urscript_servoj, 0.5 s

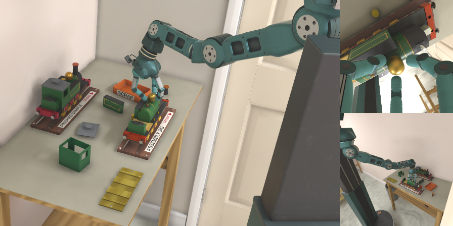R joints -34 50 39 22 -79 113, 531 310 131, 5 -28 -96, 15 -95 28, 36, tips 0 -27 152, 23 13 153, -22 13 152. Torso joints 833. Base. Camera -989 557 1013, 83 -18 -52, -13 -98 12
servoj([-0.5989, 0.8721, 0.6727, 0.3764, -1.3704, 1.9669])
rq_move(193)
set_thumb([0.000, -0.027, 0.152])
set_index([0.023, 0.013, 0.153])
set_middle([-0.022, 0.013, 0.152])
set_torso([0.833])
set_base([0.000, 0.000, 0.0000])

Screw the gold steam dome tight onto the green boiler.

servoj([-0.5950, 0.8956, 0.6234, 0.3242, -1.7839, 0.8976])
rq_move(190)
set_index([0.024, 0.014, 0.153])
set_middle([-0.023, 0.013, 0.152])
set_base([0.000, 0.000, 0.0004])
